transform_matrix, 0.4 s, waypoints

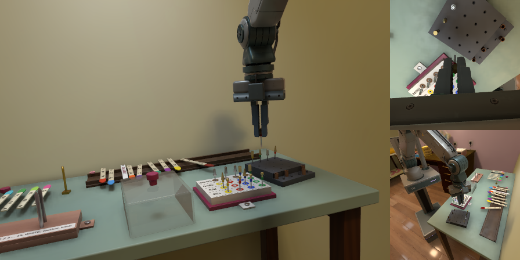R 639 131 113, 1 0 -100, -23 -97 0, 6. Camera -25 176 232, 97 16 -16, 15 -99 -8
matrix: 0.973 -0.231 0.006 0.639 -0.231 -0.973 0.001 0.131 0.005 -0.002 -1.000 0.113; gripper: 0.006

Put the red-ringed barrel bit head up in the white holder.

matrix: 0.946 -0.323 0.002 0.569 -0.323 -0.946 -0.001 0.194 0.002 0.000 -1.000 0.107; gripper: 0.000
